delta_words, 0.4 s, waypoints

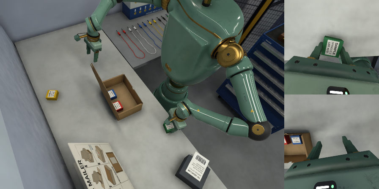R -223 786 755, -16 98 -12, -63 -1 78, 68. L 250 922 384, -14 99 -4, -32 0 95, 54. Base. Camera 945, 8 84 54, 100 -10 0

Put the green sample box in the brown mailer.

L right 4 up 51 away 1 tipaway 0 close 14 B500500500
